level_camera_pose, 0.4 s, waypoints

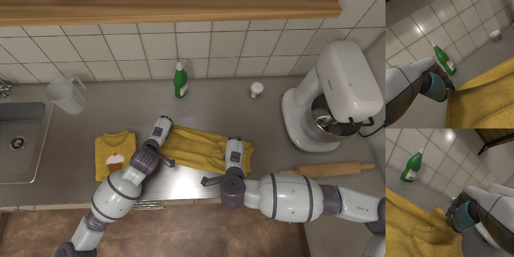R 162 861 297, 13 88 45, 22 -47 86, 0, tips 22 52 151, 29 70 154, 6 65 152. L -111 900 405, 10 89 45, -19 46 -87, 0, tips 21 -49 154, 30 -66 156, 6 -62 155. Camera 941, 0 91 41, 100 0 0
R541715324513588545522453586000t500500500i500500500m500500500 L472725351510589545481546413000t500500500i500500500m500500500

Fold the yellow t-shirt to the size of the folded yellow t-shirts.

R540721321513587547522451584000t503523490i500481493m500496498 L472726350510588547481548414000t504465485i499523490m501509495
